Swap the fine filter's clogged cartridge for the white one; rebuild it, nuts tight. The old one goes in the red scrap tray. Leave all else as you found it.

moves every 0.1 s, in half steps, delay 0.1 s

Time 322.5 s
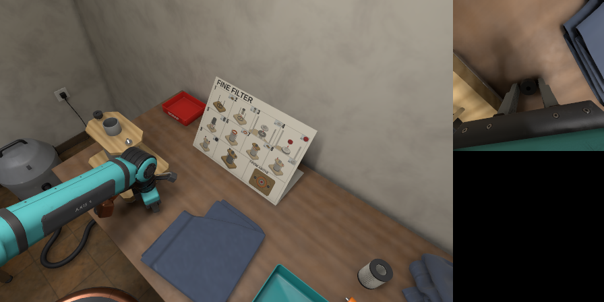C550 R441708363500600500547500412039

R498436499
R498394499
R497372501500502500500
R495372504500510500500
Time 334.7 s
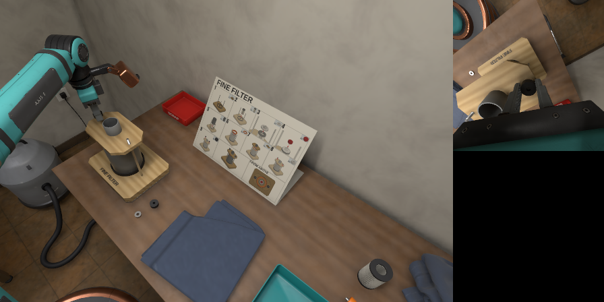C550 R395654417500600500441500581028

R500496497500366500500
R501496497500368500500
R501496497500368500500
R502496498500368500500
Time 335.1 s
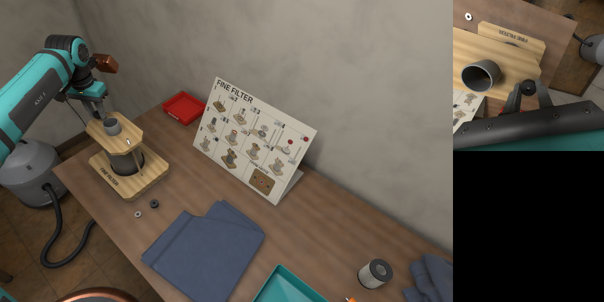C550 R395654417500600500400500510028

R500496498500368500500
R501496498500368500500
R501496498500368500500
R500496497500368500500
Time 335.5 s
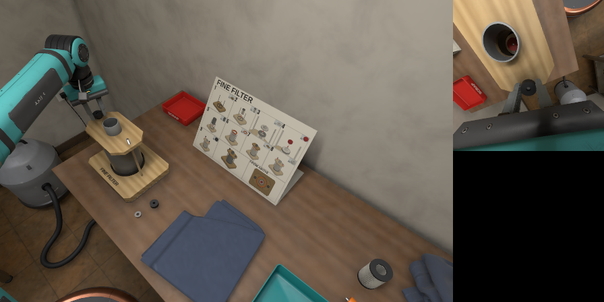C550 R395654417500600500426500433028

R500496497500368500500
R501496497500368500500
R502496498500366500500
R500496498500368500500
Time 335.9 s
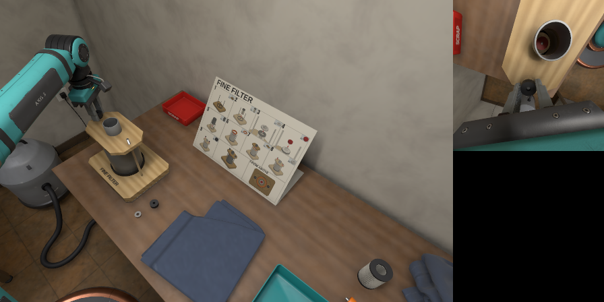C550 R395654417500600500500500400028

R500496498500384500500
R501498498500428500500
hold
hold
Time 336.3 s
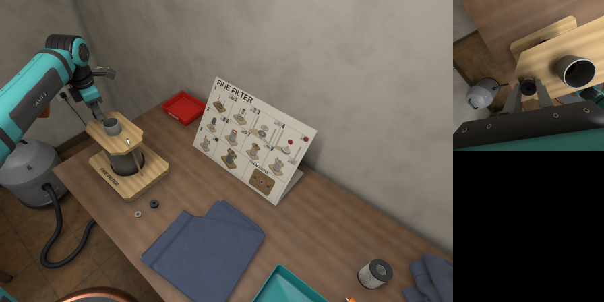C550 R395654417500600500566500425028

R500498497500500500500
hold
R500498497500516500510
R500498497500560500500
R500496497500602500500
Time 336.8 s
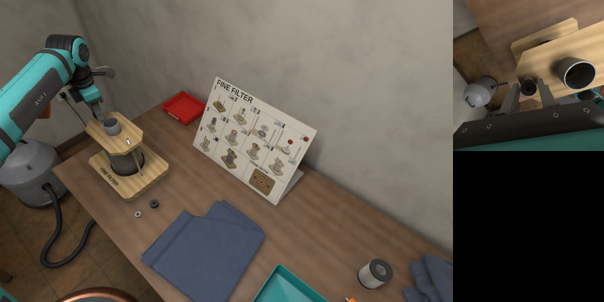C550 R395654417500600500563500423038

R502496497500628500500
R502496496500632500500
R503498497502632500500
R500498498502632500500
